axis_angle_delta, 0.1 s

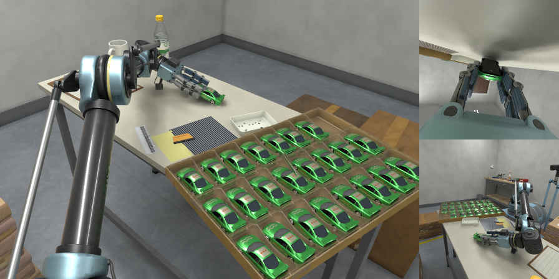R 1033 456 49, 32 -87 -37, 94 35 0, 49. Camera 189 -369 643, 60 55 -58, 68 -73 1

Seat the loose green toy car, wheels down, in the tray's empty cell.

position: 0.0 0.2 -0.2; rotation: 0.99 -0.12 -0.04 0.5; gripper: 4.5
